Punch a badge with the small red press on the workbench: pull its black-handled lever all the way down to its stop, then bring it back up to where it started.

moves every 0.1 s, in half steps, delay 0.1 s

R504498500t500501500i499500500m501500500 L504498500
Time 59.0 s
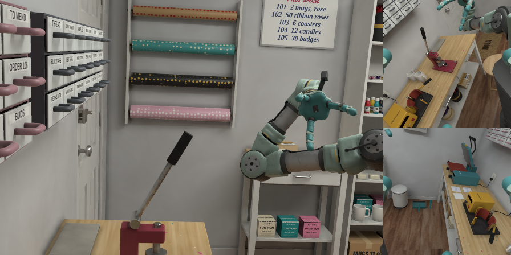C510 R586542538490521403406531517142t500418647i571541647m429541647e558590596 L641522454435537566570497571142t500582647i571459647m429459647e700563391

R494496501504502500500t500509500i492496500m508496500
R479494503510506498500t500512500i490494500m510494500
R458490504518512496500t500511500i491494500m509494500
R435488507528516494500t500508499i491495499m509495499
R416488507534520493500t500506500i491495500m509495500
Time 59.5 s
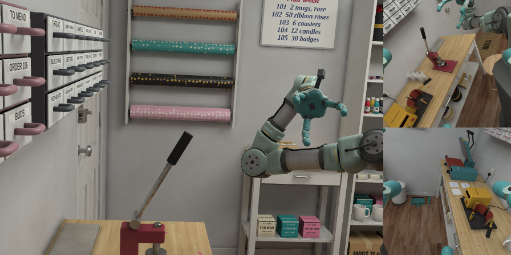C510 R582542538487527405407531522123t500431647i560535647m440535647e559588598 L641522453435537566570496571142t500582647i571459647m429459647e700563391

R398486508539522494500t500505500i491495500m509495500
R388486509541524493500t500506500i490494500m510494500
R381486509541526495500t500507500i490494500m510494500
R377488509543526494500t500508500i490494500m510494500
R374490508543526494500t500508500i496498500m504498500
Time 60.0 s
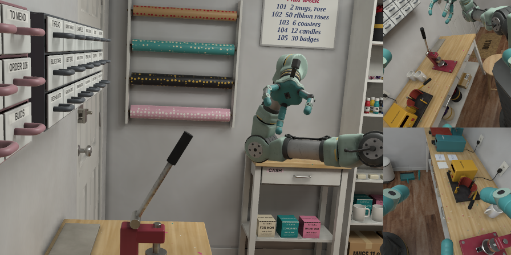C510 R560540540476552418414527543094t500441647i545526647m455526647e562576608 L641522454435537566570496571142t500582647i571459647m429459647e700563391

R374492508543526494500t500508500i496498500m504498500
R377494509541526495500t500508500i497498500m503498500
R379496508541526495500t500503500i500499500m500499500
R383498508541526495500t500507500i487492498m513492498
R390502508543526494500t500504500i498499500m502499500
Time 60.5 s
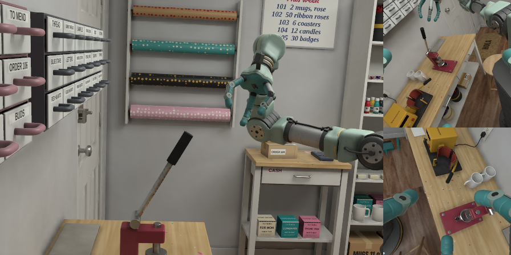C510 R535540542467574442424516563079t500451647i541523647m459523647e563559610 L641522453435537566570496571142t500582647i571459647m429459647e701563391

R396504507543526494500t500509499i490495498m510495498
R404508506541526495500t500501500i505503501m495503501
R414512503541526495500t500499500
R428516501540524495500i506503501m494503501
R444518501537522494500
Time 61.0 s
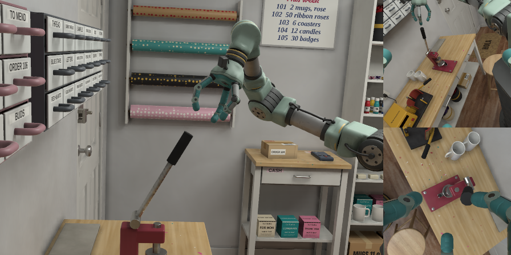C510 R514543544465589472436499577071t500456647i538522647m462522647e563540604 L641522453435537566570496571142t500582647i571459647m429459647e701563391

R459518501531518497500
R474516501525516497500
R485512500519512498500
R493508499514508498500
R497504499
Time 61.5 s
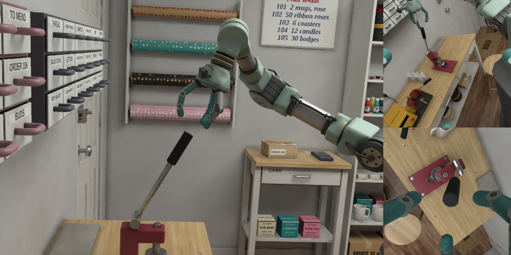C510 R506547544465594494445485582074t500455647i539522647m461522647e562529597 L641522453435537566570496571142t500582647i571459647m429459647e701563391

R500500500504502500500
R503498501
hold
hold
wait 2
R507494501
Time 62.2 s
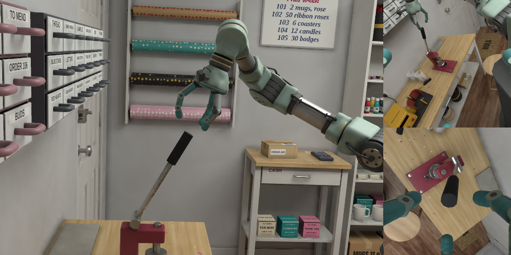C510 R506547544465594497446483583074t500455647i539522647m461522647e561528595 L641522454435537566570496571142t500582647i571459647m429459647e701563391

R509494500
hold
hold
hold
R496512502500502500500t500502500i498499500m502499500
R486530502t500510500i491495500m509495500
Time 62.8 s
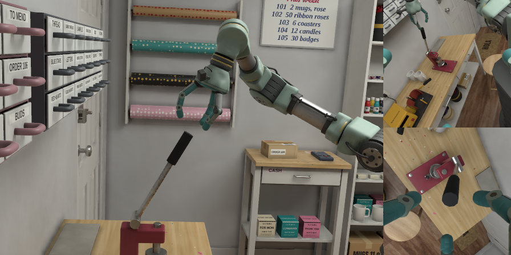C510 R506547544465594497446483583074t500455647i539522647m461522647e562528596 L641522453435537566570496571142t500582647i571459647m429459647e701563391

R472558501t500512500i489494500m511494500
R461576502t500512500i489494500m511494500
R456586500t500503500i495498499m504498499
R456584500500500500500t500513496i483491494m517491494
R466568498t500503499i497498499m503498499
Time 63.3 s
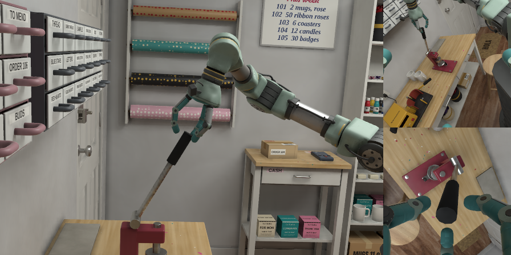C510 R500558544466594498447483583048t500468647i528516647m472516647e559534596 L641522453435537566570496571142t500582647i571459647m429459647e700563391

R478548499t500512497i486492495m514492495
R488526499t500498502i504502503m496502503
Rt500504499i494496498m506496498
Rt500495502i506503503m494503503
R503498501
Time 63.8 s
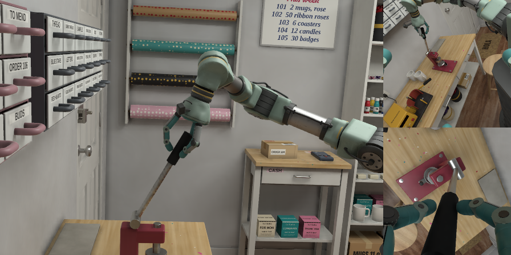C510 R495569544466594498447483583030t500476645i519511645m481511645e557539596 L641522453435537566570496571142t500582647i571459647m429459647e701563391

Ri506504502
Ri503502501
R512498501
R523504503
R541512504
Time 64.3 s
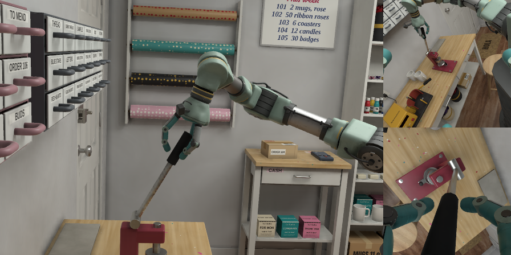C510 R495569544466594497447483583039t500473646i524514647m477513647e557539596 L641522453435537566570496571142t500582647i571459647m429459647e701563391

R559522504
R574534504i498499499
R581544505501500497500i496497499
R584550506i495496499
R581556505i493496498
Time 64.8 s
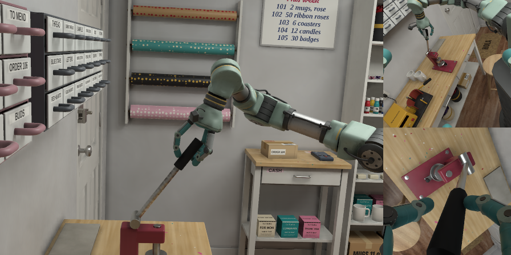C510 R505574545465594497447483583042t500473646i528517648m476513647e559546602 L641522454435537566570496571142t500582647i571459647m429459647e701563391

R577562505i492495498
R572568505500500496500i491494497
R569572507i490493497
R564578506i489493496
R560582506i488492496
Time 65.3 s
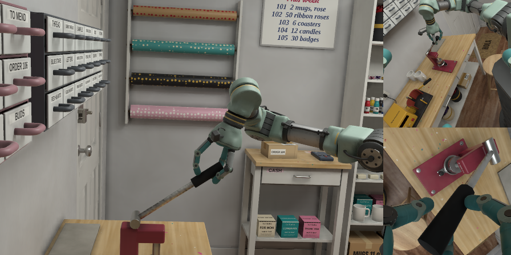C510 R519586545466594498447483583043t500473647i529517648m476513647e561560607 L641522453435537566570496571142t500582647i571459647m429459647e701563391

R553584505i487491496e516562517
R545580504500500496500i485490495e518550516
R537572503i484489494
R528562505i483489494
R521554504i483489494
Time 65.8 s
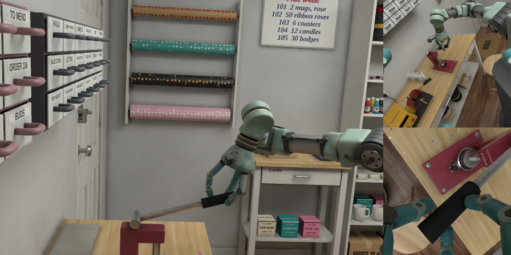C510 R527601546466594497447483583042t500472647i528517648m476513647e564572611 L641522453435537566570496571142t500582647i571459647m429459647e701563391

R517544503
R512536503i485491495
R511526504
hold
hold
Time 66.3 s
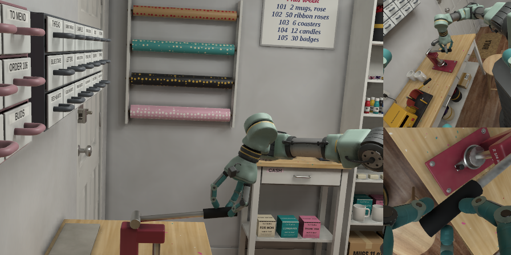C510 R529608546465594497447483583038t500472647i522513645m476513647e566577612 L641522453435537566570496571142t500582647i571459647m429459647e701563391

hold
Ri488492497
hold
R506514504
R502502505
R497484503i488492497
R489460505
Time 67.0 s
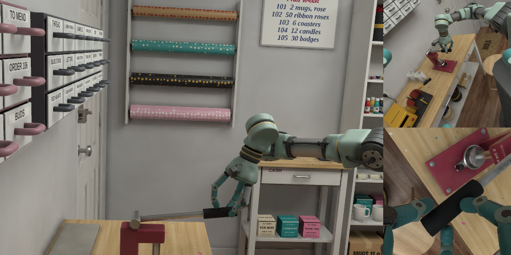C510 R530608546465594497447483583039t500472647i523514646m476513647e566577612 L642522453435537566570496571142t500582647i571459647m429459647e701563391

R481436502
R475422503
R469414499501500497500i492496498
R460414498i493497498
R452416500i494498498
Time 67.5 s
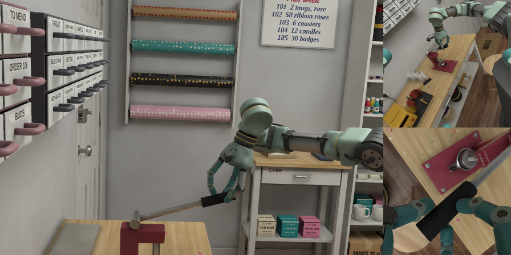C510 R525597546467594497447484583035t500472647i520510646m476513647e563568610 L641522453435537566570496571142t500582647i571459647m429459647e701563391

R445420499500500500500i495498499
R438424499i497499499
R433430497i499501500
R429434497i500501500
R426440496i501502501
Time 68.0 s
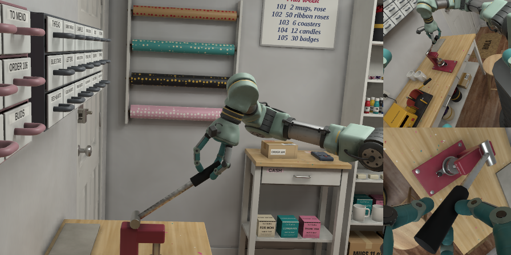C510 R514581545466594497447483583034t500473646i518510645m476513647e560554605 L641522453435537566570496571142t500582647i571459647m429459647e701563391

R426446496501500502500
R431456498i501501501e486452458
R439464497i500501500e486462460
R453472497e489470466
R464478498
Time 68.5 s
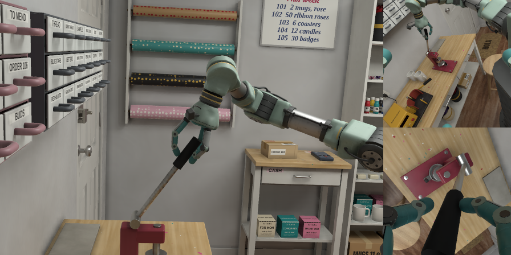C510 R501572544466594498447483583038t500473646i522513647m476513647e558542599 L641522453435537566570496571142t500582647i571459647m429459647e701563391

R479484498
hold
Ri501499500
hold
Ri502500500
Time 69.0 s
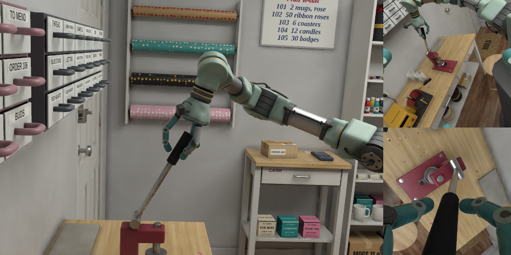C510 R495569544466594498447483583038t500473646i522514646m476513647e557539596 L641522454435537566570496571142t500582647i571459647m429459647e701563391

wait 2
R507490501t500496500i504502500m496502500
R514480502t500487500i511507500m489507500
R523462503t500480500i518510500m482510500
R535444504t500475500i522513500m478513500
R547420503t500479500i519511500m481511500
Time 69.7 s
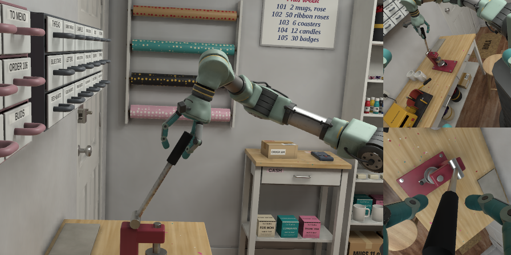C510 R496567544466594498447483583061t500461647i533519647m467519647e558538596 L641522453435537566570496571142t500582647i571459647m429459647e701563391

R562406505
R577400505
R593408507
R608428506e540452526
R618452509e544462535
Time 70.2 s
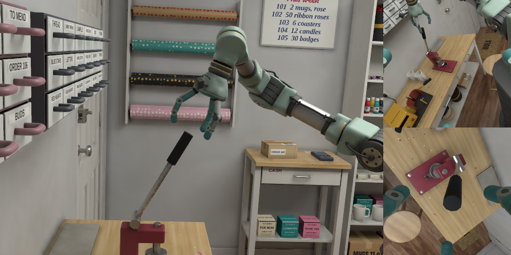C510 R507550545466594498447483583103t500440647i551530647m449529647e562529597 L641522453435537566570496571142t500582647i571459647m429459647e701563391

R615476508e543472538
R604492508
R582500507
R562500505
R537500503
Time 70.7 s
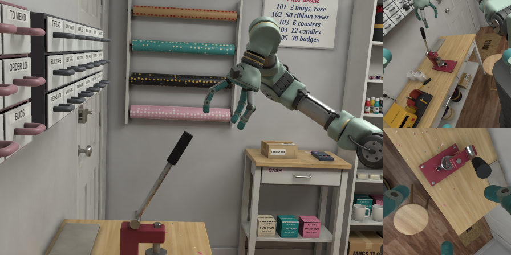C510 R527545546465594498447482583103t500440647i551530647m449530647e570525605 L642522454435537566570496571142t500582647i571459647m429459647e700563391

hold
R509498500
hold
hold
hold
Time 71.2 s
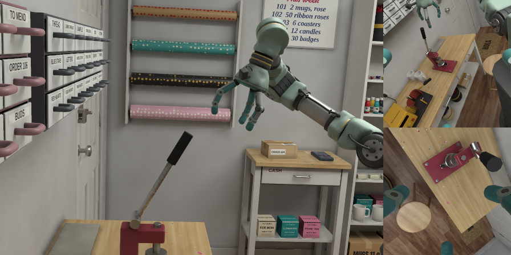C510 R532545546466594498447483583103t500440647i551530647m449530647e571525606 L641522453435537566570496571142t500582647i571459647m429459647e700563391

hold
hold
hold
hold
hold
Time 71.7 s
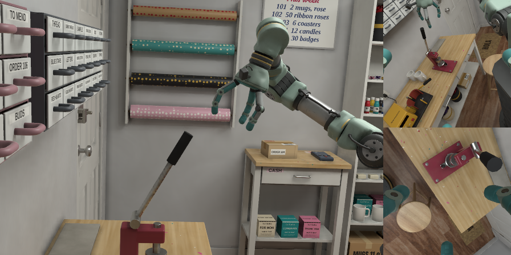C510 R532545546466594498447483583103t500440647i551530647m449530647e571525606 L641522453435537566570496571142t500582647i571459647m429459647e700563391

done
